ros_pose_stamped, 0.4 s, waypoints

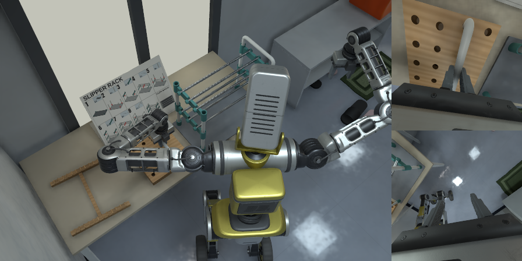R 379 -393 409, 0 0 -100, 0 -100 0, 64. L 291 349 83, 0 0 -100, 57 -82 0, 15. Base. Camera -584 242 1573, 53 -3 -85, -5 -100 0
right_pose: {position: {x: 0.3788, y: -0.3930, z: 0.4089}, orientation: {x: -1.000, y: -0.002, z: 0.001, w: 0.001}}
right_gripper: {position: 0.0636}
left_pose: {position: {x: 0.2911, y: 0.3486, z: 0.0829}, orientation: {x: 0.954, y: 0.300, z: 0.000, w: 0.000}}
left_gripper: {position: 0.0148}
base: {forward: 0.0000, left: 0.0000, turn_left: 0.000}

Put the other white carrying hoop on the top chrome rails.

left_pose: {position: {x: 0.2914, y: 0.3476, z: 0.1119}, orientation: {x: 0.954, y: 0.299, z: 0.000, w: 0.000}}
left_gripper: {position: 0.0000}
base: {forward: 0.0003, left: 0.0000, turn_left: 0.000}
